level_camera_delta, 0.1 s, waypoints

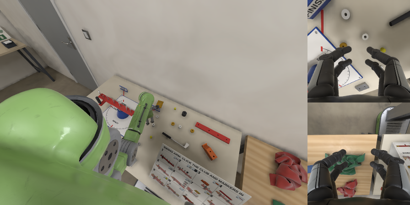R 513 631 -285, 0 100 0, -86 0 51, 60, tips 18 -38 146, 18 38 146, -18 38 146, -18 -38 146. L -46 772 425, -1 100 0, 40 0 -92, 36, tips 18 26 147, 18 -25 146, -18 -25 146, -18 25 146. Base. Camera 874, 0 79 61, 100 0 0

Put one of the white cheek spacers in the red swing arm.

R499500500500500500499t500500500i500500500m500500500r500500500 L522536492500508499501t500500499i500499500m500499500r500501500 B500500500
